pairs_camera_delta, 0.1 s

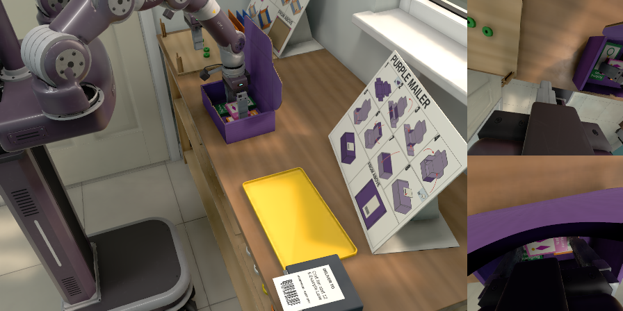R 11 -152 1343, 8 76 65, 36 59 -73, 94. L -117 -368 1427, 7 76 65, 36 59 -73, 0. Base. Camera 793, -7 -76 -65

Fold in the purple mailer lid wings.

R: position x=-1 y=-19 z=-18 rotation rx=+0.1 ry=+0.0 rz=+0.0 | L: position x=+7 y=-12 z=-21 rotation rx=-0.3 ry=+1.0 rz=-1.1
